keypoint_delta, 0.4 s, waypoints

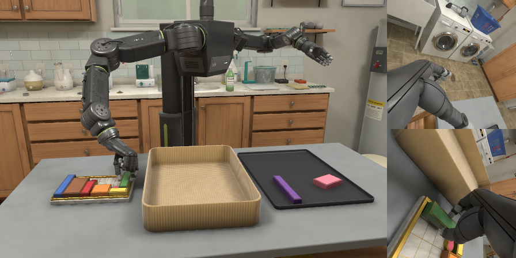R -203 385 789, -5 93 -36, 99 0 -12, 10, tips 12 25 105, 13 58 106, 5 36 58, -8 34 52, -18 34 47. L 552 66 1323, -9 33 -94, -93 -36 -4, 81, tips 13 10 103, 18 -89 104, 3 -89 105, -11 -90 102, -24 -88 86. Base. Camera 1221, 0 29 96, 100 1 0

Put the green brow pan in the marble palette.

R502504500509500499490500502t500503499i500497499m500500500r500500500l500500500 L500500500 B500500500
